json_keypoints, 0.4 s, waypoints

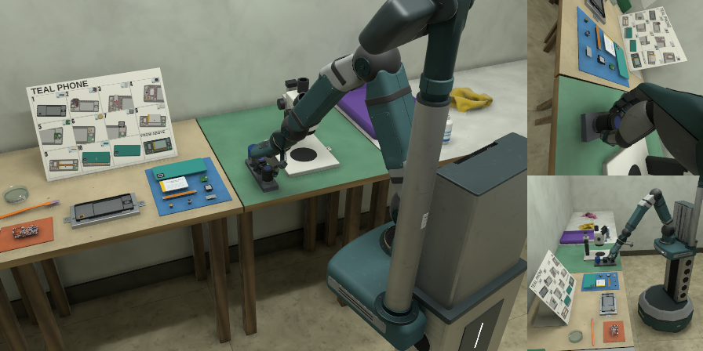R 576 47 56, 14 -27 -95, 89 46 0, 34, tips 15 22 124, 21 71 125, 4 70 125. Base. Camera -525 818 947, 68 -47 -56, -58 -82 -2
{"arm": {"points": [559.6, 79.2, 170.3, 552.0, 34.6, 55.9, 599.8, 59.3, 55.8], "thumb": [15.0, 21.7, 124.3], "index": [21.1, 70.8, 125.1], "middle": [3.8, 70.4, 125.2]}, "base": [0.0, 0.0, 0.000]}

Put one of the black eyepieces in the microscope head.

{"arm": {"points": [559.6, 79.2, 178.2, 559.8, 38.7, 63.8, 591.8, 55.2, 63.7], "thumb": [16.2, 38.8, 120.2], "index": [20.4, 58.9, 122.2], "middle": [4.7, 62.9, 123.2]}, "base": [-0.1, 0.0, 0.000]}
